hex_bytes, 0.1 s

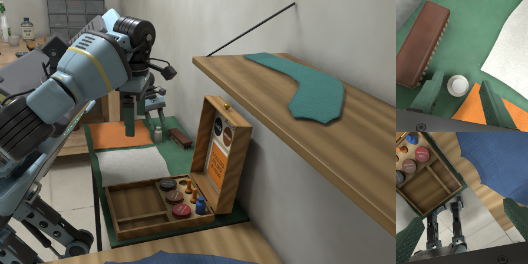R -127 400 856, 0 100 0, -7 0 -100, 110. L -129 726 1504, 33 86 -38, -76 0 -65, 51. Base. Camera 799, 3 44 90, 100 -6 0

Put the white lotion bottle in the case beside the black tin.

8008008008008008000007B57FB87780F7ED82F896800800800
